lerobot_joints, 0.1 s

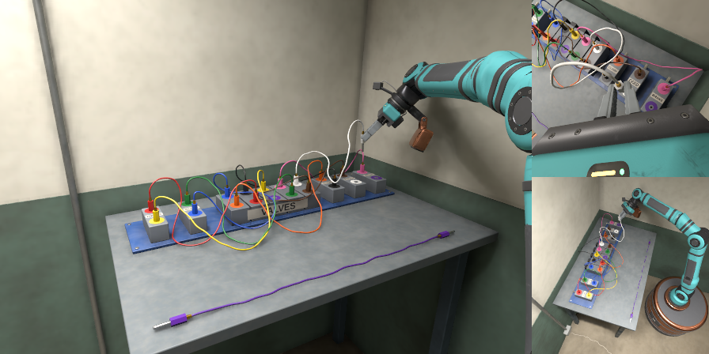R joints 32 15 79 39 77 99, 801 -308 214, 47 43 -77, 68 -74 0, 14. Base. Camera 8 513 452, 82 -47 -32, -50 -87 0
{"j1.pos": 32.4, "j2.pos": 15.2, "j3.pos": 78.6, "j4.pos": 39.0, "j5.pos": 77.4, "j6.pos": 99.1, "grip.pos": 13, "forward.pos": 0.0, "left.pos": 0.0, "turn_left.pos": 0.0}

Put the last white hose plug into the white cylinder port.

{"j1.pos": 32.5, "j2.pos": 15.6, "j3.pos": 82.6, "j4.pos": 42.9, "j5.pos": 73.3, "j6.pos": 95.2, "grip.pos": 0, "forward.pos": 0.0, "left.pos": 0.1, "turn_left.pos": 0.0}
